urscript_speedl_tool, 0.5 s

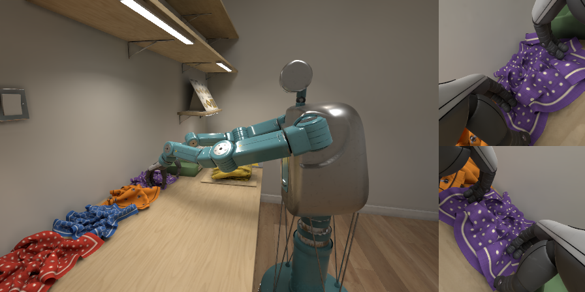R -254 419 1126, -2 100 0, -100 -2 7, 43, tips 15 18 124, 21 76 126, 4 76 125. L -295 420 985, -3 100 1, 93 3 -38, 47, tips 15 -16 124, 21 -78 125, 4 -77 125. Base. Camera 1220, 0 22 98, 100 -1 0

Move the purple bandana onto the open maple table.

speedl(in_tool([-0.001, -0.002, 0.004, 0.00, 0.00, 0.00]), a=5) # right
rq_move(140) # right
set_thumb([0.000, 0.000, 0.000]) # right
set_index([0.000, 0.000, 0.000]) # right
set_middle([0.000, 0.000, 0.000]) # right
speedl(in_tool([0.000, -0.001, 0.005, 0.00, 0.00, 0.00]), a=5) # left
rq_move(131) # left
set_thumb([0.000, 0.000, 0.000]) # left
set_index([0.000, 0.000, 0.000]) # left
set_middle([0.000, 0.000, 0.000]) # left
set_base([0.000, 0.000, 0.000])
